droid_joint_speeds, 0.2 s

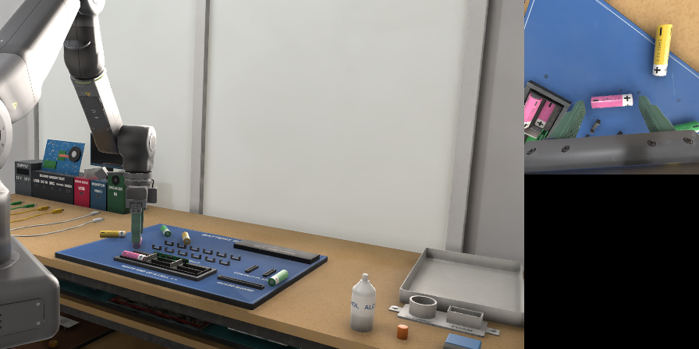R joints -45 59 81 0 40 -106, 483 335 43, 0 0 -100, 47 88 0, 77. Torso joints 529. Base. Camera -28 -804 368, 61 78 -14, 79 -61 5

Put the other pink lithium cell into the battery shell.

[0.01, 0.04, -0.02, 0.00, -0.01, 0.00, 0.48, 0.000, 0.000, 0.000, 0.00]
